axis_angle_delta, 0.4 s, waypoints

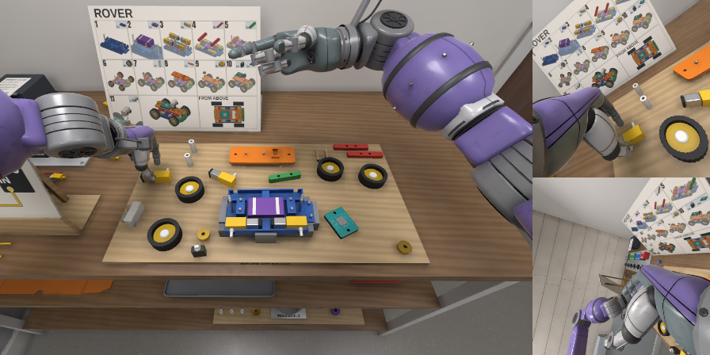R 542 13 1103, -72 67 20, 58 73 -35, 52, tips 15 1 124, 15 92 125, 7 44 75, -10 41 66. L 541 247 854, 0 0 -100, -100 -6 0, 17, tips 15 -24 124, 15 -69 125, 6 -43 74, -10 -40 66. Base. Head 0 50. Camera 179 0 1254, 64 0 -77, 0 -100 0

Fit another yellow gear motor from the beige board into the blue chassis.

right position: 0.0 0.0 0.0; rotation: -0.45 -0.88 0.13 0.1; gripper: 5.1; thumb: 0.0 0.0 0.0; index: 0.0 -0.1 0.0; middle: 0.0 0.0 0.0; ring: 0.0 0.0 -0.1
left position: 0.0 0.0 -2.0; gripper: 1.0; thumb: 0.0 -0.5 0.0; index: 0.0 0.6 0.0; middle: 0.0 0.0 0.0; ring: 0.0 0.0 0.0
base: 0.0 0.0 0.0
